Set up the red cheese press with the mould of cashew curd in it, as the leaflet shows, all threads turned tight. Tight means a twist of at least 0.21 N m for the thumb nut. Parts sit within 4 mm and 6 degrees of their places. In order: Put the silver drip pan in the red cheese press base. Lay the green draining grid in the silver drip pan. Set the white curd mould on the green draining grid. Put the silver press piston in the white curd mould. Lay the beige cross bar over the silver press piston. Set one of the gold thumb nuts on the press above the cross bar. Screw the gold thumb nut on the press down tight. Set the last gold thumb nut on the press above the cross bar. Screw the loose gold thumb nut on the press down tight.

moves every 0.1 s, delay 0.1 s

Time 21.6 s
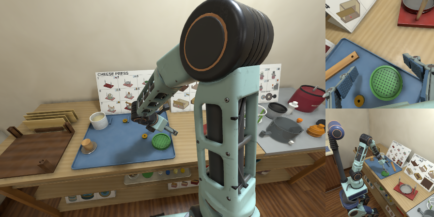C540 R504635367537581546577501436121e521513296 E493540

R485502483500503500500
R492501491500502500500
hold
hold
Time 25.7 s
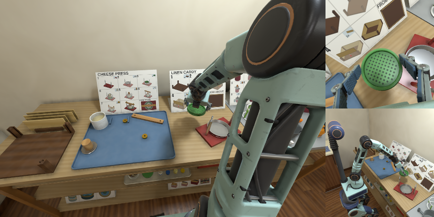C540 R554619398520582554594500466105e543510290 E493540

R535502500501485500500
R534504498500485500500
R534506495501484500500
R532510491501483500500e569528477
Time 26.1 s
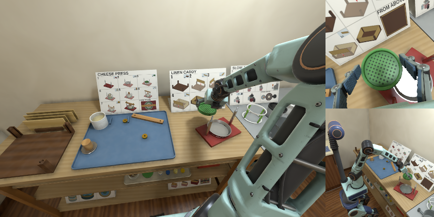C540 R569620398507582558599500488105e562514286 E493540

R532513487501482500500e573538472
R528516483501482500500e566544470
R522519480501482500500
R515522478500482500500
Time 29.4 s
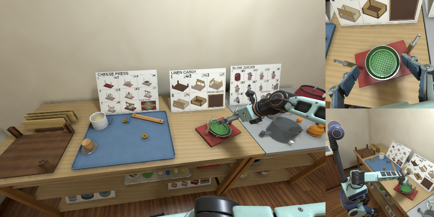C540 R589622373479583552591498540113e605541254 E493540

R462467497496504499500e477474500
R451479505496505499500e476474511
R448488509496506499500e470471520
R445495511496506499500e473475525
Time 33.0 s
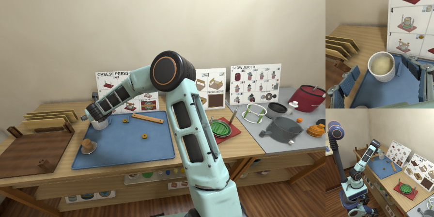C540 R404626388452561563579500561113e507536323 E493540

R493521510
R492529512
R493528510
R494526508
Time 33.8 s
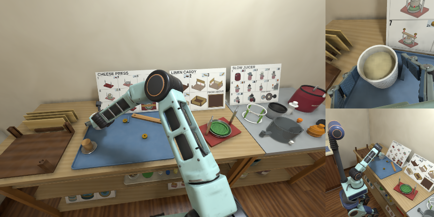C540 R398644395451561563579500561113e502551332 E493540

hold
hold
R500500500500500500475
hold
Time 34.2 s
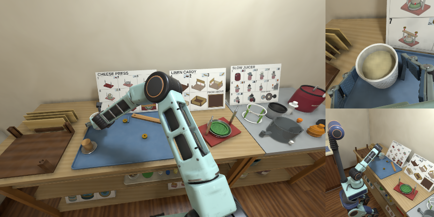C540 R398645395451561563579500561113e501552333 E493540

hold
hold
hold
hold
R501500500500500500494
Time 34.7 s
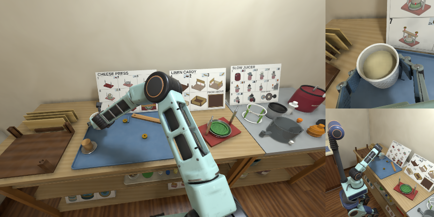C540 R398645395451561563579500561092e501552333 E493540

hold
hold
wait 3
R500487501
R502474501500501500500
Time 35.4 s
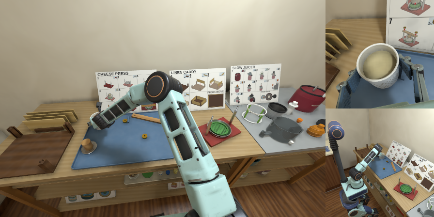C540 R398645395451561563579500561092e501552333 E493540

R512463499500502500500
R525461496500503500500
R538466497500504500500
R545474497500504500500
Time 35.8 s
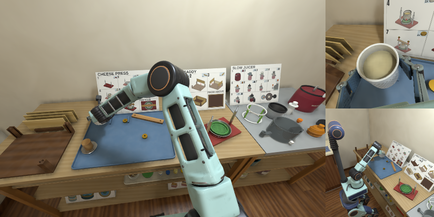C540 R404632394453561564581500559092e506541327 E493540

R549481498500505500500
R552484499500505500500
R552486499500504500500
R553488499500504500500
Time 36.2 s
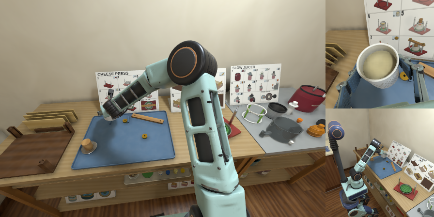C540 R425623393457561567584501554092e520529320 E493540

R553490500500505500500
R553491500500505500500
R554491500500505500500
R553491501500504500500
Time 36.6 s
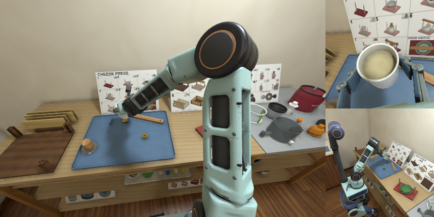C540 R448619393462561569588501548092e532520310 E493540

R553491501501504500500
R554492501501504500500
R553492501500504500500
R553492502500504500500
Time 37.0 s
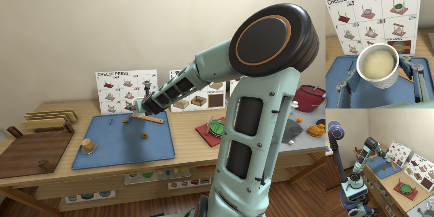C540 R472616394466561572590501543092e544515300 E493540

R553492501500504500500
R554492501500504500500
R553493500500504500500
R553493500501504500500
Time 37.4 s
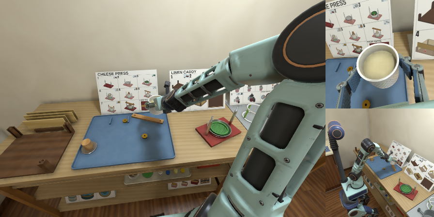C540 R495613394470561573593501538092e555512289 E493540

R553492500501504500500
R554492500501503500500
R553493499500503500500
R553493498500503500500
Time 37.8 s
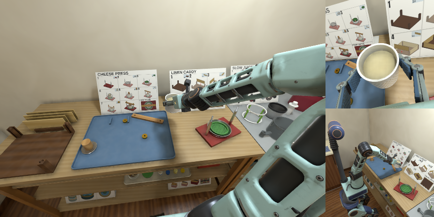C540 R518610394473561575594501533092e567514279 E493540

R553493497501503499500
R553494497501503499500
R553495496500503500500
R553496494500503500500
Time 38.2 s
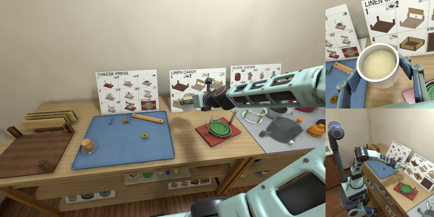C540 R542608393477561576596500529092e577517269 E493540

R553498493501503500500
R552501492500503500500
R552506490500503500500
R549511488500503499500e522517483
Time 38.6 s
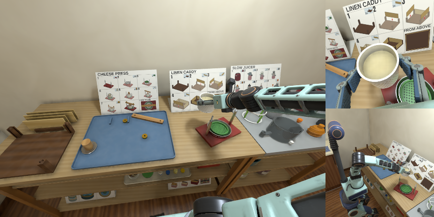C540 R565607391479561576597501526092e585521261 E493540

R544521486500503500500e525521485
R538530485500503500500
R524539487500503500500
R511543490500503500500
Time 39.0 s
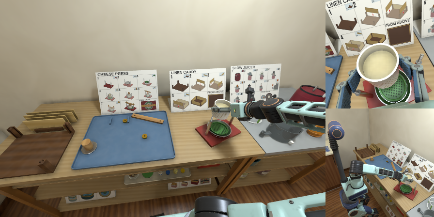C540 R585616385482561577598501522092e595531255 E493540

R502538494
R498528496499501500500
R498514498
R498503499
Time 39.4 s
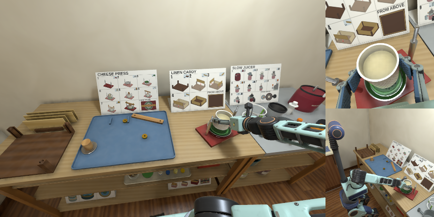C540 R587633382485561578598501519092e604541255 E493540

hold
hold
hold
hold
R501505499500500499500
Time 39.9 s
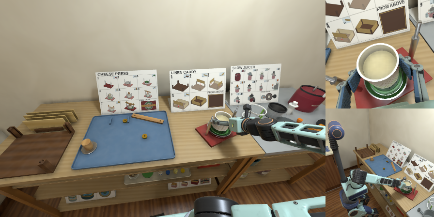C540 R587634382485561577598501519092e604541256 E493540

R502510499
R501511500
R500510499
R500509499
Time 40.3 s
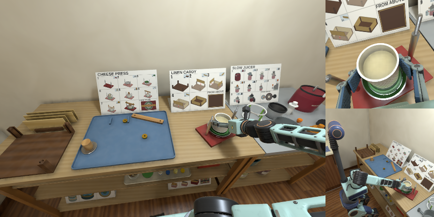C540 R588637382485561577598500519092e606543257 E493540

R500508500
hold
hold
R500500499
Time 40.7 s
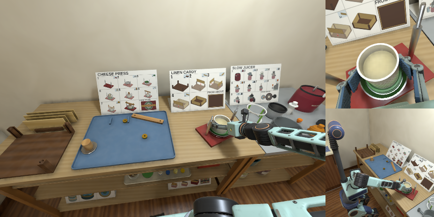C540 R588641382485561577598500519092e608546258 E493540

hold
R500501499500500500512
hold
R500500500
hold
